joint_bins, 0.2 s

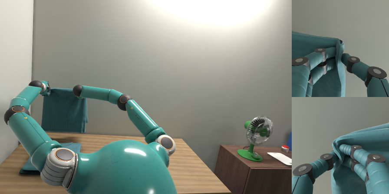R joints 155 19 -119 45 69 -66 -95, 783 -2 391, 92 -32 -24, -23 7 -97, 0, tips 0 -9 145, 12 7 146, -12 7 145. L joints 130 59 -79 51 -83 29 3, 859 212 396, 92 -34 -22, 21 -7 98, 4, tips 0 8 146, 12 -13 145, -12 -12 145. Torso joints 356. Base. Camera -560 342 669, 82 -54 -18, -53 -84 14

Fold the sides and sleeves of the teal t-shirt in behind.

128 128 127 129 126 130 130 0 128 128 128 128 128 128 128 128 128 127 127 129 126 129 127 126 0 128 128 128 128 128 128 128 128 128 128 128 128 128
